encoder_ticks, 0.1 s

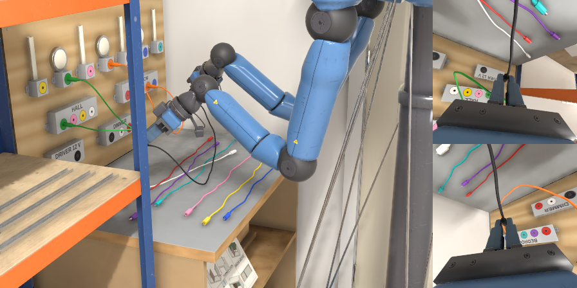R joints -23 18 114 -34 -98 35, 594 -136 209, 62 -34 -70, 47 88 -1, 11. L joints -12 6 119 -27 -82 29, 585 211 172, 71 31 -63, -40 91 0, 11. Torso joints 612. Base. Camera -216 1583 690, 37 -87 -32, -92 -39 -2
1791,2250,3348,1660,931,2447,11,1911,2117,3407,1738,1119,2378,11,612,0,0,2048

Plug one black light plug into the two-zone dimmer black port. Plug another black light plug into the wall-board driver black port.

1740,2245,3349,1696,954,2414,0,1940,2057,3432,1806,1223,2303,0,612,0,0,2048
